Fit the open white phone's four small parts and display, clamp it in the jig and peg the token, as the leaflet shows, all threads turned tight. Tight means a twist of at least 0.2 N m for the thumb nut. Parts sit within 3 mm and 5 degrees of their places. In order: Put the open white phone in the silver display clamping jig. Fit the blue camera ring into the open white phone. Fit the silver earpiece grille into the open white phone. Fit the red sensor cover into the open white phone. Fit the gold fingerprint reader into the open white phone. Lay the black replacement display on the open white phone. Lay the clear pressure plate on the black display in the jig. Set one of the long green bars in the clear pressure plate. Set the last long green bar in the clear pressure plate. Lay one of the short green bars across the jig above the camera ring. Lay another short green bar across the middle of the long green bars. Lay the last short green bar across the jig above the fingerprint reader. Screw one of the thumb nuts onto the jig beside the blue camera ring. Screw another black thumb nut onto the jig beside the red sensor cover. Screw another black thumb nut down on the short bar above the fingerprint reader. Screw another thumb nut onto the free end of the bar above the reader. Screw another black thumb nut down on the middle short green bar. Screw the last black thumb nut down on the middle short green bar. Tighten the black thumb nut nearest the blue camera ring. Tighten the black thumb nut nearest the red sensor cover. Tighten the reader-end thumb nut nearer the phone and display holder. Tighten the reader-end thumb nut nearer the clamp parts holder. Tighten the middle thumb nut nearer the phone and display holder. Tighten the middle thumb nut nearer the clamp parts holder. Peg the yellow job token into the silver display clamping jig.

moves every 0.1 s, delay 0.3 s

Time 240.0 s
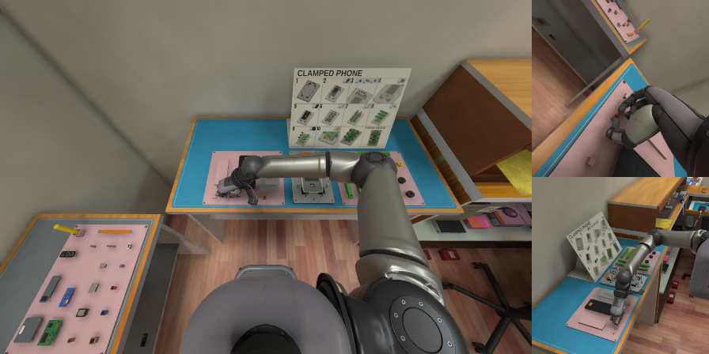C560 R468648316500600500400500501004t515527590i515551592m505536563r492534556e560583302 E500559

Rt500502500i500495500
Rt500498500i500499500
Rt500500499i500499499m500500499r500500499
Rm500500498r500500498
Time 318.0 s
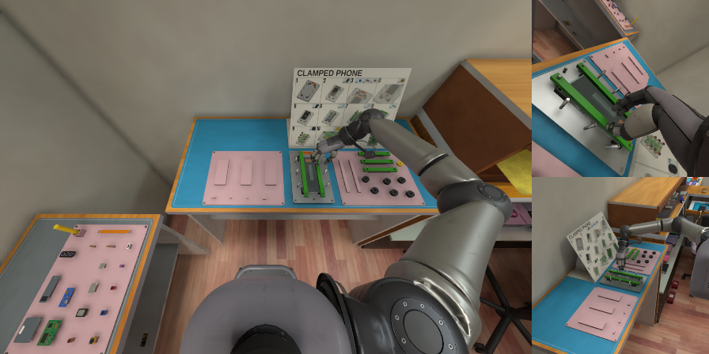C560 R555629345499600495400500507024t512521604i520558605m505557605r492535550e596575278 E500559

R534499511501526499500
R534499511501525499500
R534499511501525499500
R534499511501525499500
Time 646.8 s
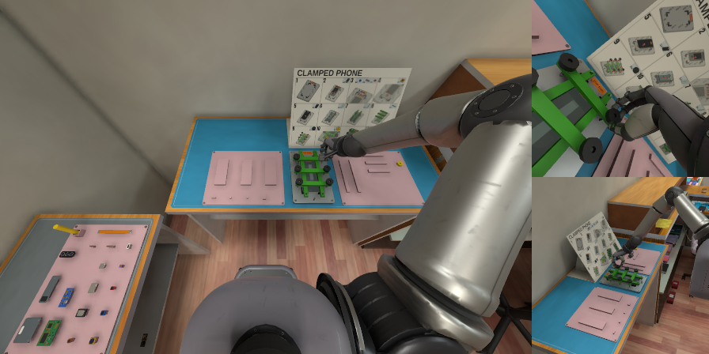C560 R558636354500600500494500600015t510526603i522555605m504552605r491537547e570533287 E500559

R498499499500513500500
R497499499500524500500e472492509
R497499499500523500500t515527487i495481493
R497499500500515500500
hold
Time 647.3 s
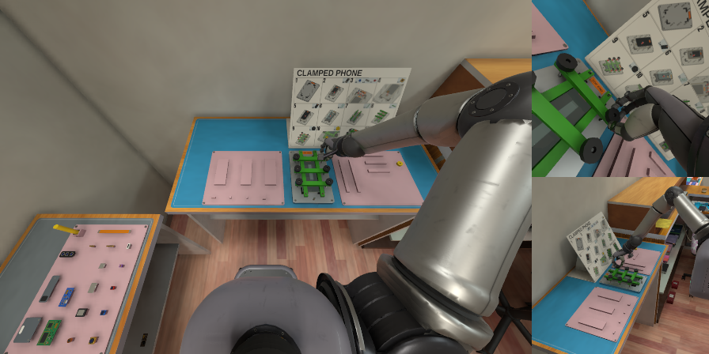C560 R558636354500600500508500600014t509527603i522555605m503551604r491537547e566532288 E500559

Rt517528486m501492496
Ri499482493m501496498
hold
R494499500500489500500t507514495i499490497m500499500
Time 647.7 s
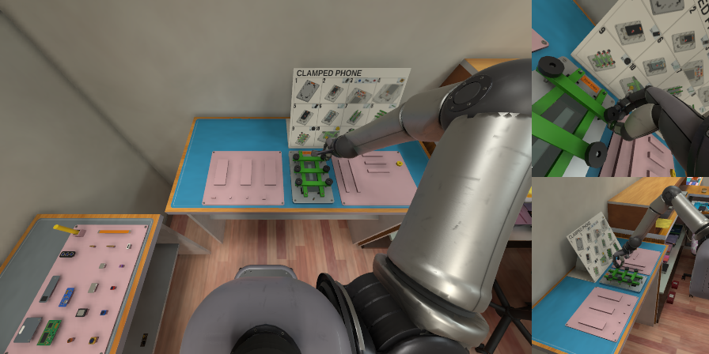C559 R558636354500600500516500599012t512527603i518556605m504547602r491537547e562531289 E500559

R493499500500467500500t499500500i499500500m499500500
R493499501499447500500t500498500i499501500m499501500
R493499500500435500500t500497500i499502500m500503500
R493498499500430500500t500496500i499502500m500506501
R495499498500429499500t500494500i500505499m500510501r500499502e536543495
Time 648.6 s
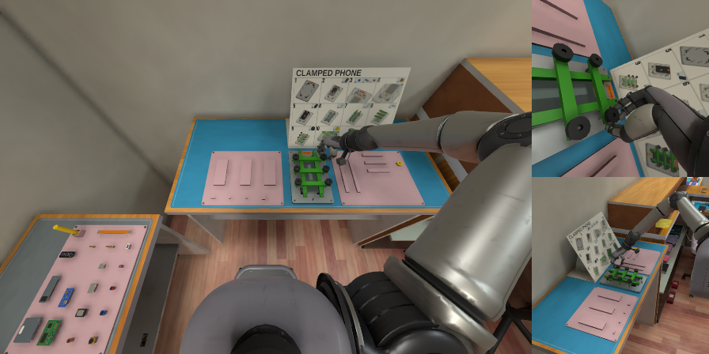C560 R556637354500600499430500571026t512520604i518561605m503554603r491536548e584546284 E500559

R500489497500470501500t500501500m500498500r500499504
R495486494500477500500
R487487487500479500500
R477491476500480499500t500501500
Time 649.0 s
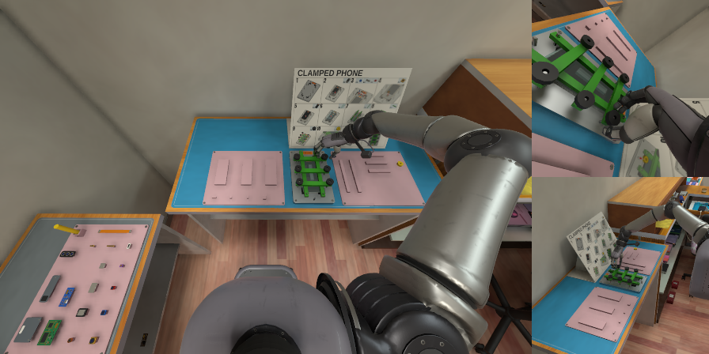C560 R558635354500600500401500515034t513516604i520562605m506562605r491534553e582555289 E500559

R468495466500480500500
R461498459500479500500
R457498455499477500500
R455499454500477500500
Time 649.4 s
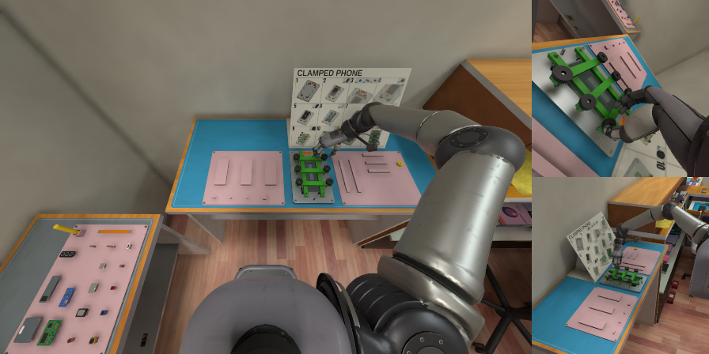C560 R553632350500600501400500491032t513517605i520562605m505561605r491534555e581552289 E500559

R457499456500477500500
R462500460500480500500
R471502469499480500500
R482507481499480500500
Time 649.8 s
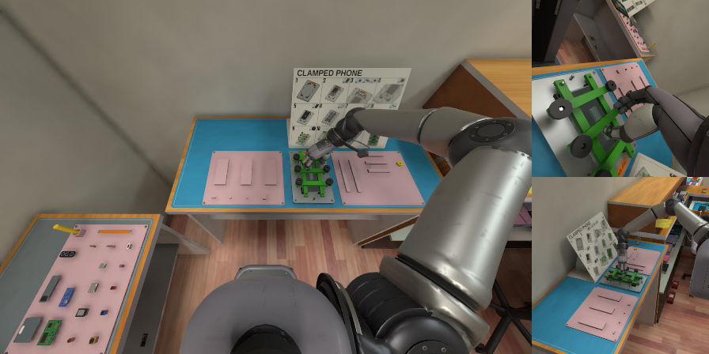C560 R540632336500600500406500466032t513517605i520562605m505561605r491534555e580547288 E500559

R491510491499479500500
R496512497500481500500
R498510499500485500500t500508500i500491500m500492500
Rt500503500i500498500m500499500
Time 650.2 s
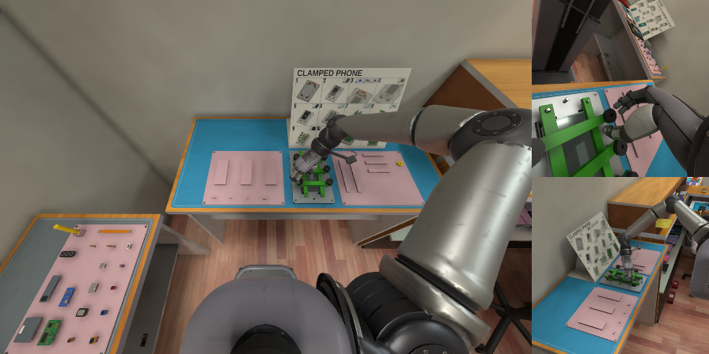C559 R531633327500600500416500446032t513517605i520562605m505561605r491534555e577546290 E500559

Rt501513497i499493498m500494498r500500499
Rt500504500i500494500m500495500r500500501
Rt500499500i500496500m500496500
Rt500507498i500498499m500498499r500499500
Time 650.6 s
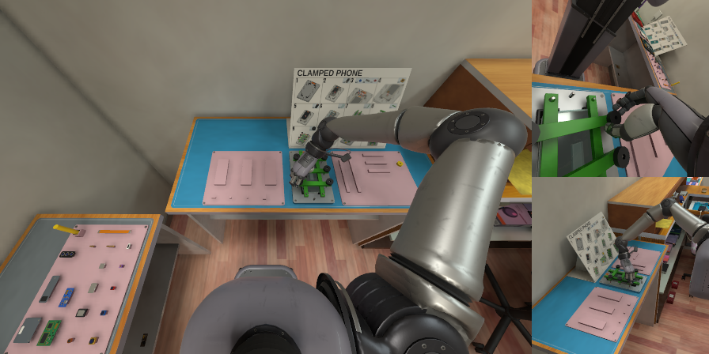C560 R531636326500600500426500433022t513523604i519557605m505558605r491534555e575548293 E500559

R499500499500508500500t502520493i499493497m500494497r500500497
R500500500500521500500t503530487i498488495m500489494
R499499499500535500500
R499499499500543500500i498487496m499487495r500500498
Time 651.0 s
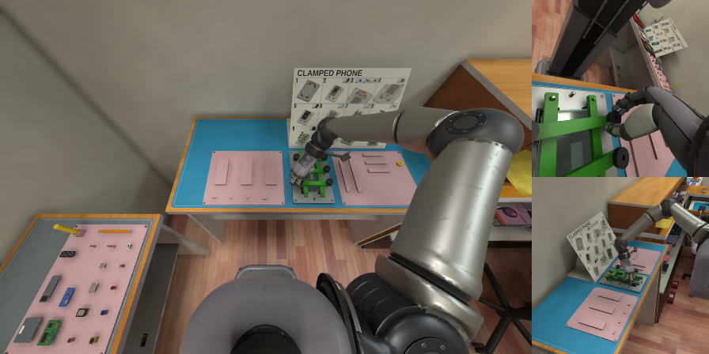C560 R531636326500600500425500434019t513524604i520554605m505556604r492534555e575548293 E500559

R498498499500538500500t503526489m499486495r500500498
R498498500500525500500r500500498
Rr500500498
hold
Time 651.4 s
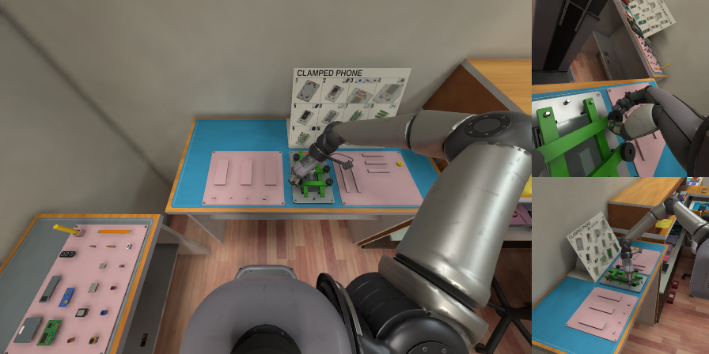C559 R531636326500600500405500469016t512526603i520553605m505556604r491534552e581546287 E500559

Rm499486494r500501498
hold
R499499501501503500500
R498499501501522500500t505527489r500501498
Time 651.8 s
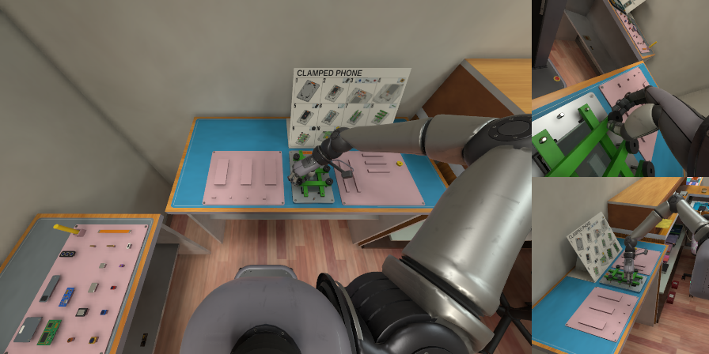C559 R531636326500600500402500479016t512526603i520553605m505556605r491534550e582545286 E500559

R499499501501541500500
R499499501500539500500
R499499501500525500500
hold
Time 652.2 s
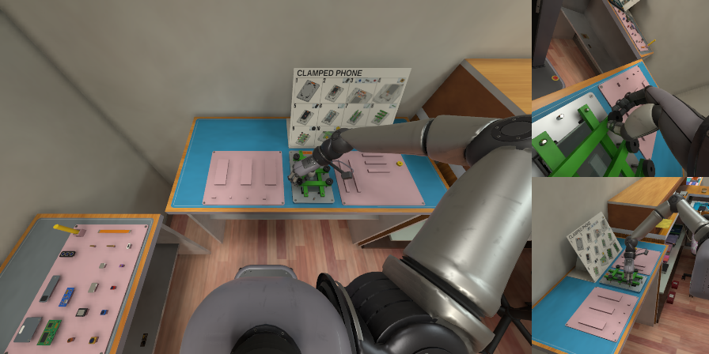C559 R531636326500600500400500497016t512526604i520553605m504556605r491536547e584543283 E500559

hold
R500499502
hold
R500499502500513499500
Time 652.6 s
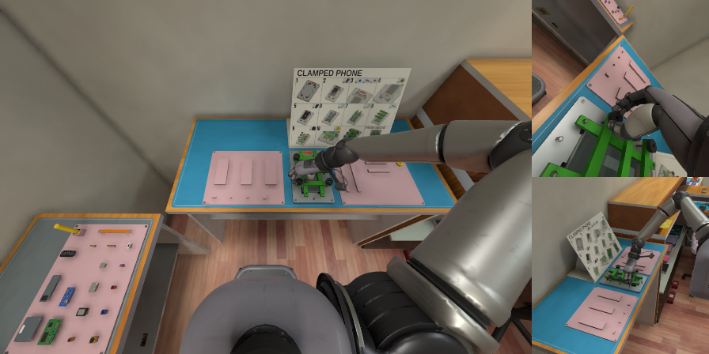C559 R531636326499600500402500519016t512526604i520553605m504556605r491536547e585541281 E500559

R499499503500534499500t506526488m500485493
R500499502500543499500
R501499502501533500500
hold
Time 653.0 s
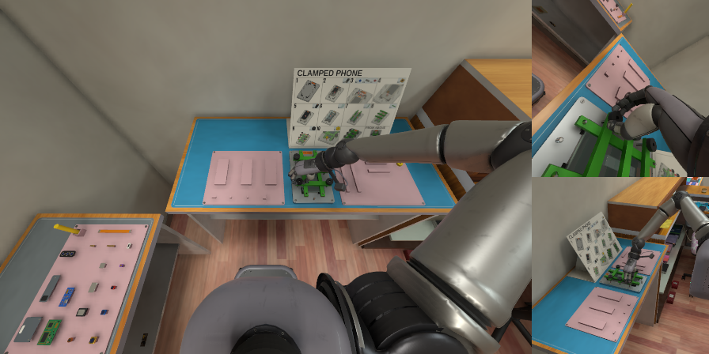C559 R531636326500600499405500531016t512526604i520553605m505556605r491536547e585539280 E500559

hold
hold
hold
R501499503t506520492i498491497m499487495
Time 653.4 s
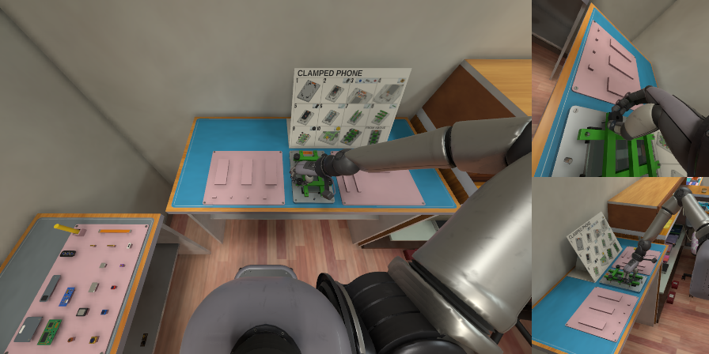C559 R531636326499600500417500556016t511527604i520553605m506557605r491536547e584536279 E500559

R500499503500497499500t502507498i499497499m500495499
R500499503500479499500t500499500i500501500m500501500
R500499503501457499500t500498500i500502500m500502500e504517509
R500500502501439500500t500498500i500503500m500504500
R500500502500435500500t501500500i500501500m500496500r500498509
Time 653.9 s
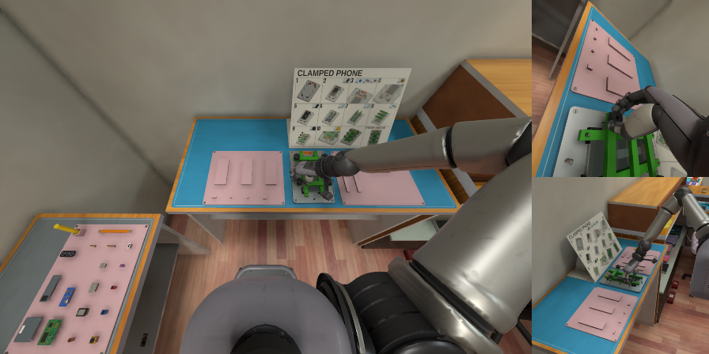C559 R531636326500600500415500552018t511525604i520554605m506558605r491536547e584537280 E500559

R500500501500451500500t500500501i500501500
R499499500500471500500
Rt500505499i500498500m499499499r500500502
R500499498t502518494i499492498m499494497r500500498
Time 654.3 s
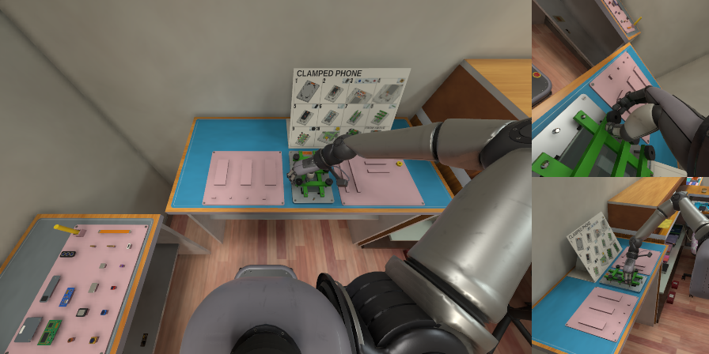C560 R530636326500600500400500491022t513522604i520557605m506557605r492534553e583544284 E500559

Rt503528489i498487496m499489495
R499499499500502500500m500488495r500500497
R498499499500515499500t502519493i499491497m500490496
R498499499500529500500r500500498
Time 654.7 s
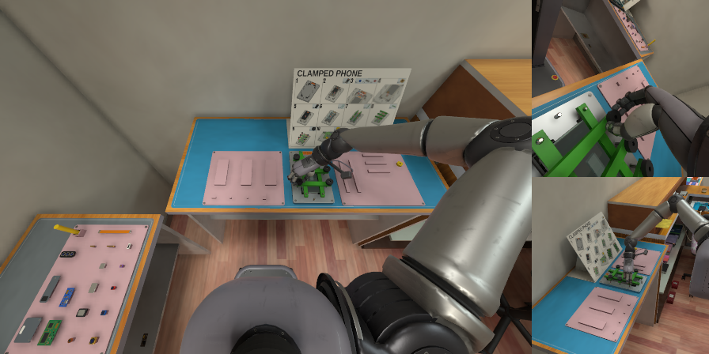C560 R531637326499600500402500480018t513525604i520555605m505556605r491534554e583546285 E500559

R499499499500540500500m500491497r500500498
R499499499500542500500r500500498
R499498500500532500500t506522491i498491497m500490496r500500498
Rt509525490i497489497m499488495r500501498
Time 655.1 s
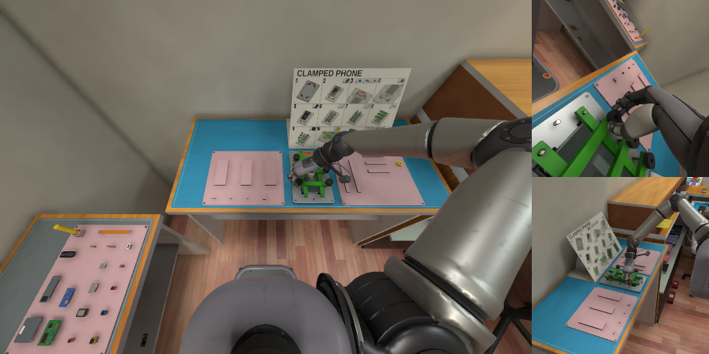C560 R530637326500600500400500504017t509525604i521554604m505556605r492534551e584543283 E500559

Rt511527488i497488496m499487494r500501498
Rr500501498
Ri498487495
Rt512527488r500501499
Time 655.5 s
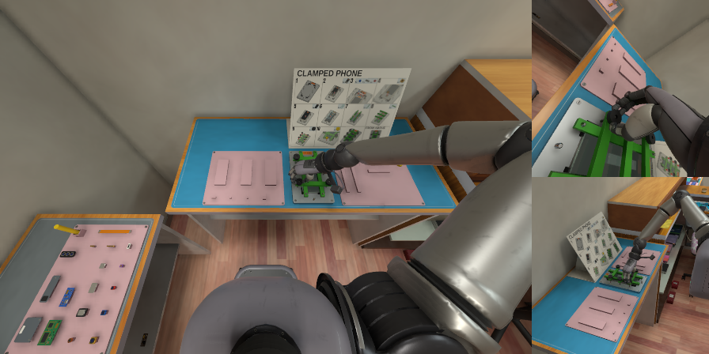C560 R531637326500600500405500531016t507526603i520554605m505555604r491535549e585540280 E500559

R499499499500505500500
R499499499500514500500
R499499499500517500500t513527488
R499498499500513499500
R499499499500507499500
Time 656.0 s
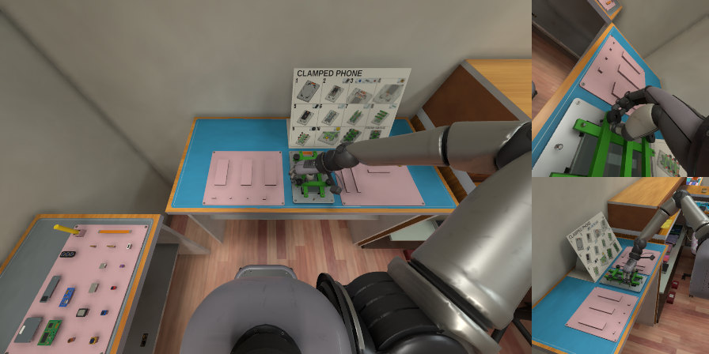C560 R531637326499600500407499536015t507526603i521554604m505555604r491536547e585540280 E500559

Rt515527487i496487495
hold
hold
R499498499500509500500
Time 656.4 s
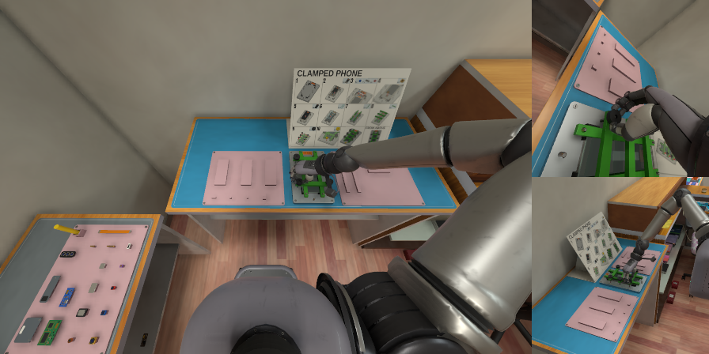C560 R531637326500600500411500546015t507527603i521554604m505555604r491536547e584538279 E500559

R499498499500517500500t516527487
R499498499500517500500
hold
hold
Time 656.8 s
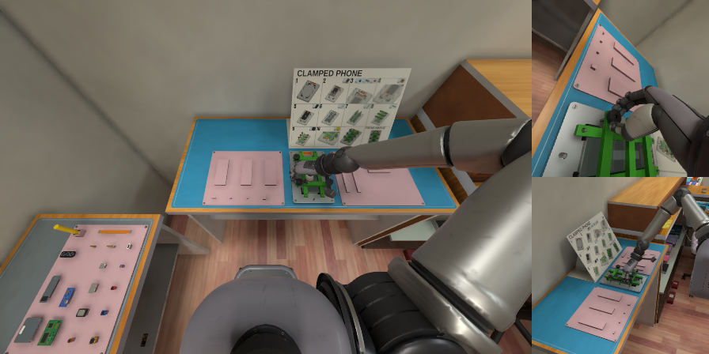C560 R531637326500600500415500552016t508526603i520555605m505555604r491536547e583537279 E500559

hold
hold
R498499499501511500500
R498499499500519500500t516528487i497485495
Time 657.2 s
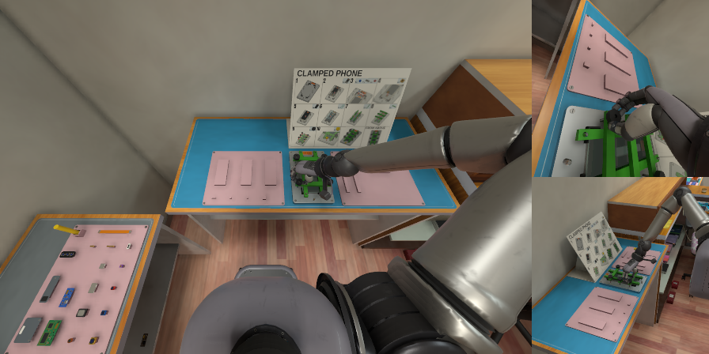C560 R531637326500600500420500559016t509526603i520555605m505555604r491536547e583536279 E500559

R498499498500519499500
hold
hold
hold
Rt517528486m499488495
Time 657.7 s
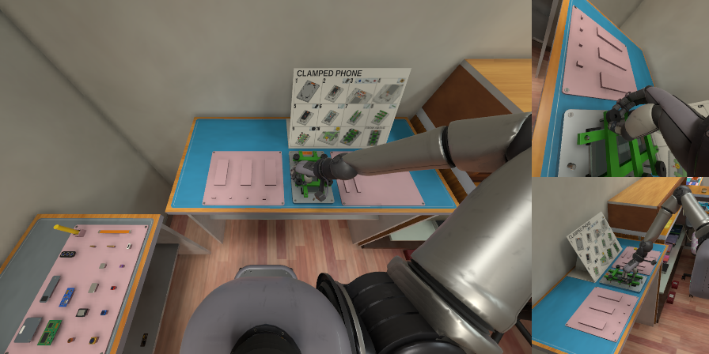C560 R531637326500600500431500572016t509526604i519555605m505555604r491536547e580534280 E500559

hold
R499499499500506500500
R498499498500516500500
R498499498500520500500
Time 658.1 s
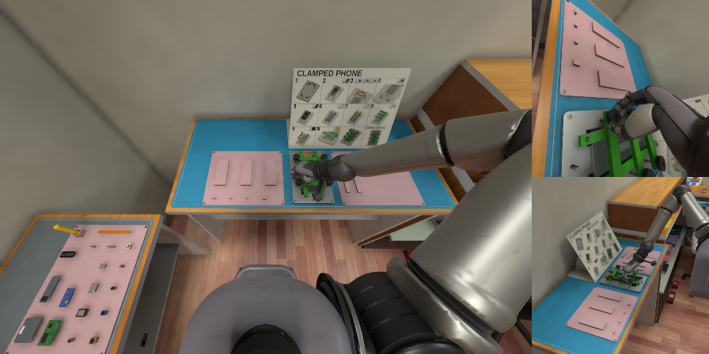C560 R531637326500600500431500573016t510526604i519555605m505554604r491536547e580533280 E500559

Ri498484494m500490496
hold
hold
R498499498500502500500
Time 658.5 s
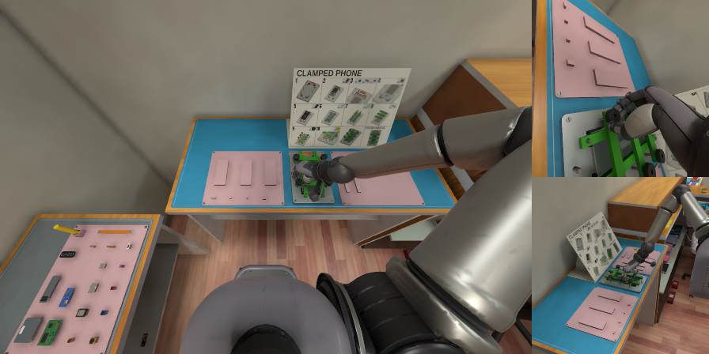C560 R531637326500600500442500582016t510526604i519556605m504553604r491536547e577532280 E500559

hold
Ri498482493m501492497
R497499498500502500500
R497499498500510500500e497499501
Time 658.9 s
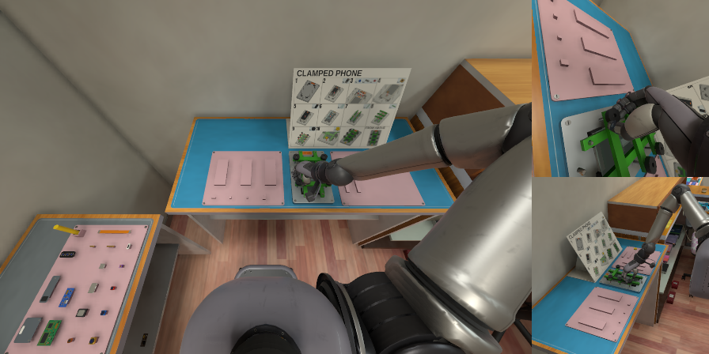C560 R531637326500600500445500584015t511526604i519556605m504552604r491536547e577532280 E500559

R496499497500517500500
R496499497499516500500
hold
hold
R496498497500502500500
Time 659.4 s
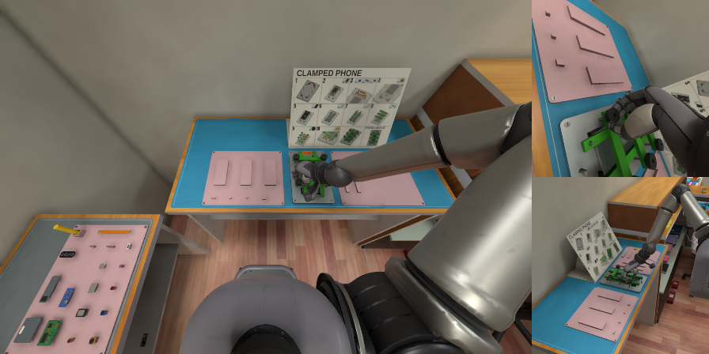C560 R531636326500600501456499590015t510527603i521556605m505552604r491536547e576531281 E500559

R495498497
Ri497481492m500497498
hold
R494498497500490500500t509514495i499490497m500498499
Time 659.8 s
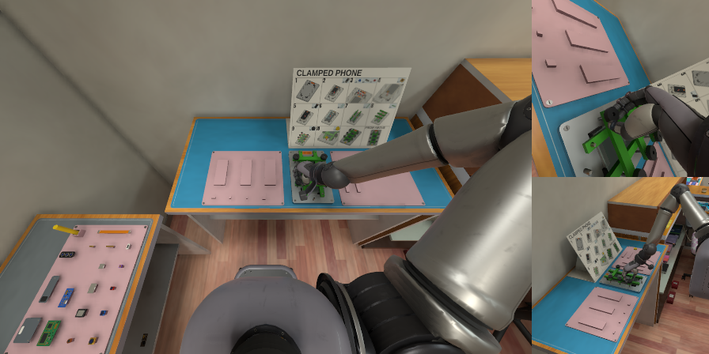C560 R531636326500600500460500592013t511527603i520556605m505549603r491536547e575531281 E500559

R493498497499472500500t501500500i501500500m500500501
R494498497499455500500t500499500i502502500m500501500
R494498496499445500500t500498500i501503500m500503500
R496499495500441500500t501499499i501504500m500504499
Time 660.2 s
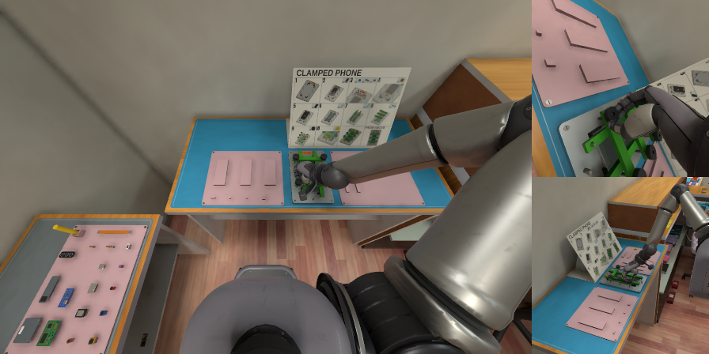C560 R531636326500600501456500590014t511527603i518556605m505549603r491536547e576531280 E500559

R497499495500440500500t501495500i501505501m501508501r500499502e517527504
R500498497501448500500t502495500i501502500m501509501r500499504
R502494499500462500500t503496500m501508501r500499505
R502490500500473500500t501498500i500499500m500504501r500499505
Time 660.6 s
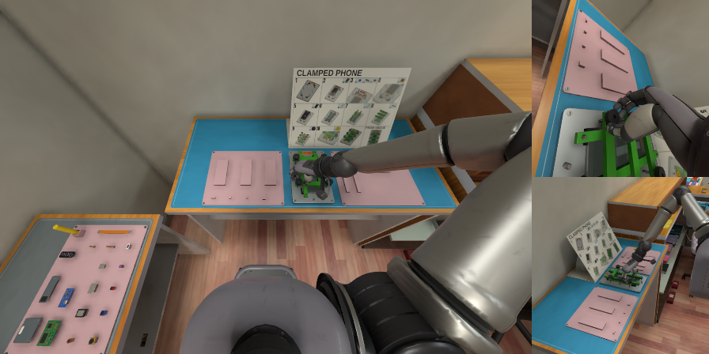C560 R530636326500600500413500550024t510521604i519560605m505554603r491536547e583538280 E500559

R504486500500478500500t500500501m500500501r500499504
R510487499500479500500
R521491499500479500500
R532496499500479500500r500500501
